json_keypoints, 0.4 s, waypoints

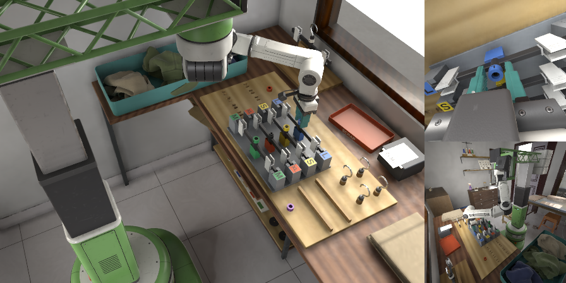R 728 31 116, 0 0 -100, -18 -98 0, 32. Base. Camera -27 -802 1223, 28 60 -75, 90 -44 -2
{"arm": {"points": [727.7, 30.8, 236.3, 732.6, 56.3, 116.2, 723.2, 5.0, 116.3]}, "base": [0.0, 0.0, 0.000]}

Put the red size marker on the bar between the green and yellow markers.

{"arm": {"points": [733.1, 66.4, 272.0, 737.9, 91.9, 152.0, 728.6, 40.5, 152.0]}, "base": [-0.1, 0.0, 0.000]}
